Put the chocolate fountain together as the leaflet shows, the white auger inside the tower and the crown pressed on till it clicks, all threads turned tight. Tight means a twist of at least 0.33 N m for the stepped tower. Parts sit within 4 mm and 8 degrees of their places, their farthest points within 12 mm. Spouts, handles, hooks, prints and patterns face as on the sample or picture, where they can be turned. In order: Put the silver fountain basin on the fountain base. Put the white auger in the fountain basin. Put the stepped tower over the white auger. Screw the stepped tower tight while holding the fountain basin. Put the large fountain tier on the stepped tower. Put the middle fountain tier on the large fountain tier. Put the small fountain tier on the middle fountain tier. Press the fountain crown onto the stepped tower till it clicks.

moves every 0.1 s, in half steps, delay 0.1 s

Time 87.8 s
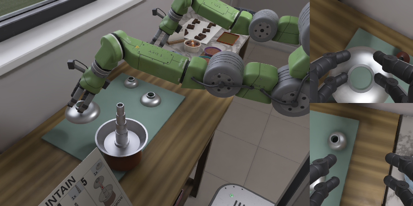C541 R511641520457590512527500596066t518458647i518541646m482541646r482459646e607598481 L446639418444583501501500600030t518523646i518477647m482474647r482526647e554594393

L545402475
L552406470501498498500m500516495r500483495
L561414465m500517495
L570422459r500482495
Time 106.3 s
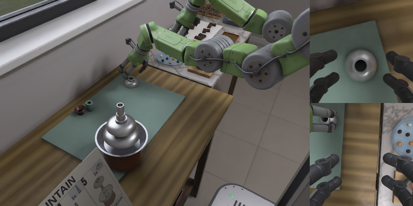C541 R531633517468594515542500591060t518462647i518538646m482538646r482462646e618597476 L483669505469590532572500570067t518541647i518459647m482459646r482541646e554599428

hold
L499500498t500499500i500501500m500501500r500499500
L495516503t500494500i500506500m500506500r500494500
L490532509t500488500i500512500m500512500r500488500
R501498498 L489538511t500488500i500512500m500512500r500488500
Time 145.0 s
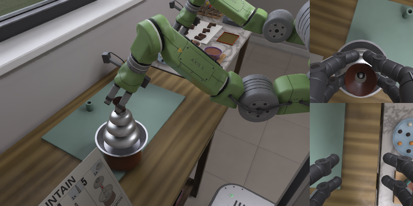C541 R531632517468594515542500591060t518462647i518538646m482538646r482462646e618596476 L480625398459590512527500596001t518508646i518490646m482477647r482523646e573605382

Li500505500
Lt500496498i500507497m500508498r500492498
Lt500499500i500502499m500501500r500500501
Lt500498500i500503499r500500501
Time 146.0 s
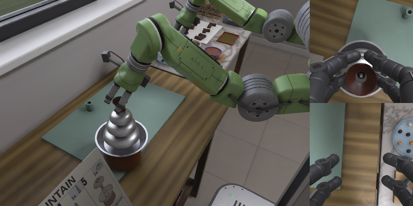C541 R531632517468594515542500591060t518462647i518538646m482538646r482462646e618596476 L480624398459590512527500596025t518522648i518481648m482471647r482529647e573604382

Lt500521499m500486500r500514500
hold
hold
hold
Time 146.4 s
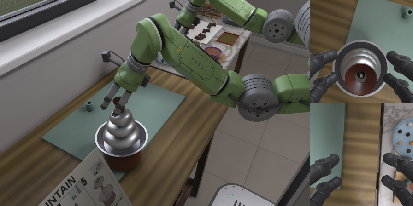C541 R531632517468594515542500591060t518462647i518538646m482538646r482462646e618596476 L480624398459590512527500596069t518543647i518458647m482458647r482543647e573604382

L508488498
L514474496
L519462495
L521458494
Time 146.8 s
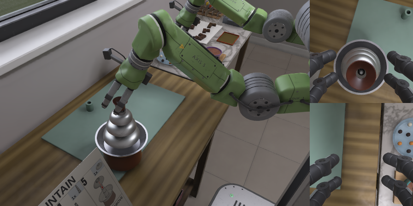C541 R531632517468594515542500591060t518462647i518538646m482538646r482462646e618596476 L482620398459590512527500596070t518543647i518457647m482457647r482543647e574603382

L515458488499496498500
L506460478501490496500
L491466465500484494500
L477474454500478494500
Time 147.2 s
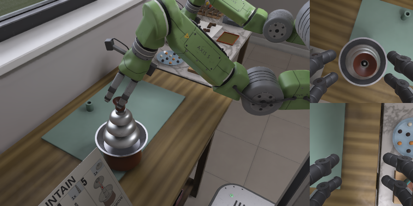C541 R531632517468594515542500591060t518462647i518538646m482538646r482462646e618596476 L483612394460591509521499598070t518543647i518457647m482457647r482543647e572597381

L465482445498474492500
L460486442498472492500
L463490448498476494500
L472492458498484499500
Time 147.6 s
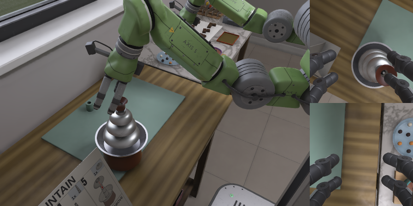C541 R531632517468594515542500591060t518462647i518538646m482538646r482462646e618596476 L475610382465594502503499600070t518543647i518457647m482457647r482543647e563591380

L485496473498492501500
hold
hold
hold
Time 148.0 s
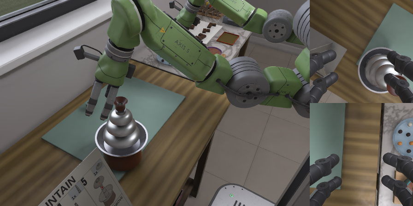C541 R531632517468594515542500591060t518462647i518538646m482538646r482462646e618596476 L472610379465594500500500600070t518543647i518457647m482457647r482543647e561590379

hold
hold
L502498499
hold
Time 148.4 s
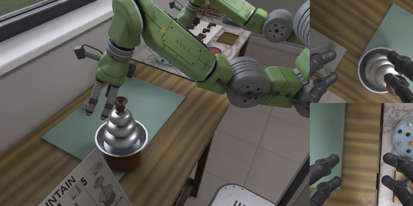C541 R531632517468594515542500591060t518462647i518538646m482538646r482462646e618596476 L472610379465594500500500600070t518543647i518457647m482457647r482543647e561590379

hold
hold
hold
hold
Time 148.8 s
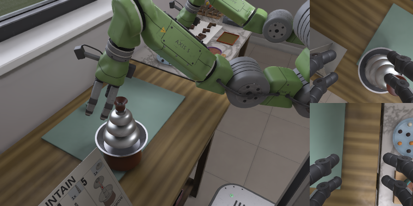C541 R531632517468594515542500591060t518462647i518538646m482538646r482462646e618596476 L472609379464593500500500600070t518543647i518457647m482457647r482543647e561590379

done
